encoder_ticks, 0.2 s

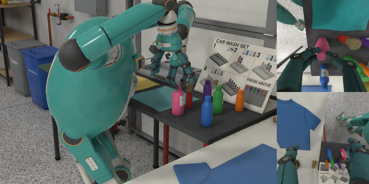R joints -48 92 97 115 -60 103 66, 289 -429 1115, 14 16 -98, -77 63 0, 126, tips 0 -75 146, 12 74 147, -12 74 147. L joints 119 39 -83 118 -80 79 140, 342 -14 939, 0 0 -100, 80 60 0, 15, tips 0 15 145, 12 -14 146, -12 -19 147. Torso joints 436. Base. Camera 218 -1568 1468, -3 94 -34, 100 3 -1
1507,3093,3152,3360,1368,3220,2800,126,0,-75,146,12,74,147,-12,74,147,3399,2495,1102,3391,1136,2945,3640,15,0,15,145,12,-14,146,-12,-19,147,436,0,0,2048

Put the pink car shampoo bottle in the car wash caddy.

1507,3093,3152,3360,1369,3220,2800,126,0,-75,146,12,74,147,-12,74,147,3401,2497,1105,3390,1140,2947,3639,0,0,-4,137,12,-1,141,-12,-3,141,436,0,0,2048
